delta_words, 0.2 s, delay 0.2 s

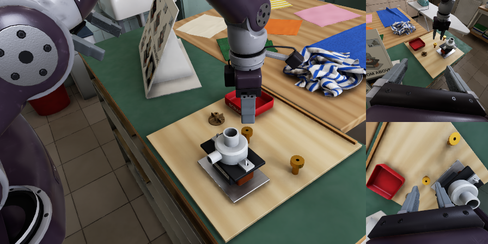R 94 398 479, 2 100 0, -13 0 -99, 42. L -214 246 605, 82 56 -14, -23 8 -97, 94. Base. Camera 1393, -9 65 76, 99 14 0

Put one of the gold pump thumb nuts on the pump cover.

R right 2 down 30 away 3 cw 1 tipleft 2 L left 1 near 1 tipaway 0 B500500500
